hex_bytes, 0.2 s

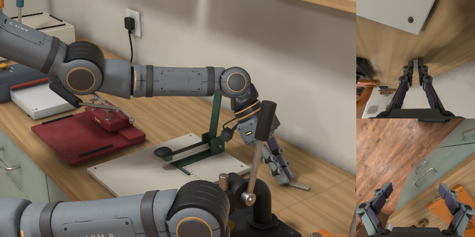R 10 621 581, 0 100 0, 19 0 98, 106. L 207 662 1130, 45 84 -30, 55 0 83, 11. Camera 685, -1 42 91, 100 3 0

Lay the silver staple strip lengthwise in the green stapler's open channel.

8008008008008008000017D48087C27F98057E6EC7
